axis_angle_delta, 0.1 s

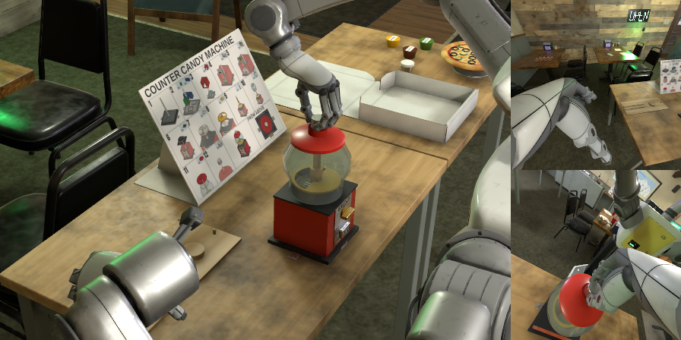R 542 -239 299, -3 -4 -100, -100 7 3, 22, tips 15 31 134, 25 69 136, 7 68 135, -11 64 131. L 443 450 392, 8 -54 -84, -99 -14 0, 104, tips 9 10 133, 25 -112 135, 6 -113 135, -11 -113 131. Base. Camera -109 1046 1092, 45 -71 -54, -85 -53 0

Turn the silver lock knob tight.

right position: 0.0 -0.2 0.0; rotation: 0.02 0.00 -1.00 27.5; gripper: 0.7; thumb: 0.1 2.0 -0.6; index: -0.1 -1.3 -0.4; middle: 0.0 -0.3 -0.1
left position: 0.0 0.0 0.0; thumb: 0.0 0.0 0.0; middle: 0.0 0.0 0.0
base: 0.0 0.0 0.0
